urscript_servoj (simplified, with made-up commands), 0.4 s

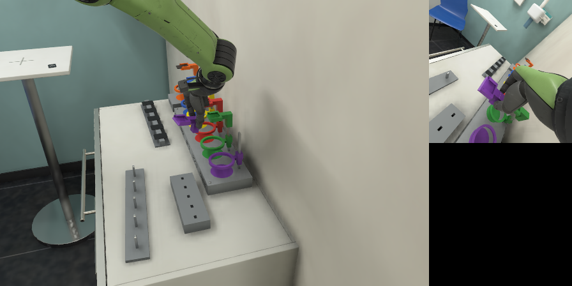R joints -55 94 60 52 59, 325 -601 160, 6 -1 -100, 76 64 4, 5, tips 15 32 124, 16 60 125, 7 45 63, -11 43 56. Torso joints 886. Base. Camera -431 -826 602, 82 19 -54, 23 -97 0
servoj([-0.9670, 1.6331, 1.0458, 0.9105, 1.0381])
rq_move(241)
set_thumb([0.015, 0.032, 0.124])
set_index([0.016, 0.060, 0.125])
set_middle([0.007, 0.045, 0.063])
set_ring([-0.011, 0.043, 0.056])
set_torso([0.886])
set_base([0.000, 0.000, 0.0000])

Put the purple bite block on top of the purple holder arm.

servoj([-0.8856, 1.5936, 0.8188, 0.9604, 1.0140])
rq_move(255)
set_thumb([0.017, 0.044, 0.121])
set_index([0.018, 0.049, 0.121])
set_ring([-0.010, 0.043, 0.056])
set_base([0.000, 0.000, 0.0004])
